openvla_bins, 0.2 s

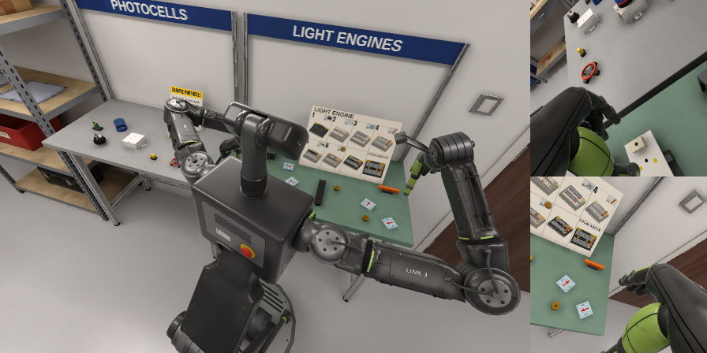R 445 12 766, -6 71 71, 56 -56 61, 96, tips 15 -12 123, 21 106 124, 4 106 125, -13 107 122, -28 104 102. L -169 -88 1217, -5 71 70, 96 24 -17, 36, tips 15 -12 124, 15 -82 125, 6 -44 74, -10 -40 66, -21 -39 59. Base. Camera 870, 5 -71 -70

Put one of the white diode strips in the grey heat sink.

128 128 128 128 128 128 255 128 128 128 128 128 128 128 128 128 128 128 128 128 128 128 127 136 137 128 128 128 95 128 128 128 128 128 128 128 128 128 128 128 128 128 128 128 128 128 128
